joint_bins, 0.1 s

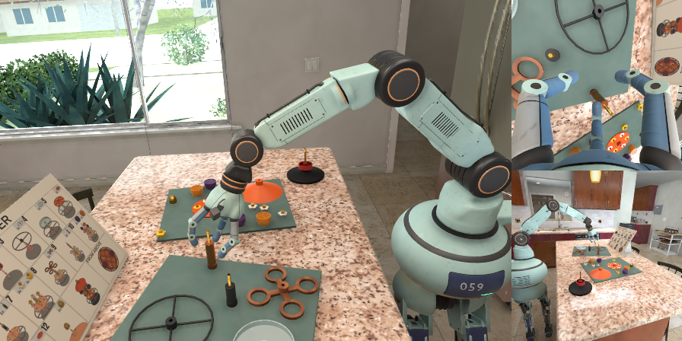R joints 80 39 77 14 38 44, 132 -685 1056, 13 -40 -91, -69 -69 20, 63, tips 0 -39 147, 34 19 146, -34 20 147. Torso joints 302. Base. Camera 880 -532 1590, -91 -4 -42, -2 100 -6

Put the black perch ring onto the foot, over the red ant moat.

123 138 111 122 132 138 112 128 128 128 128 128 128 128 128 128 128 128 128 128
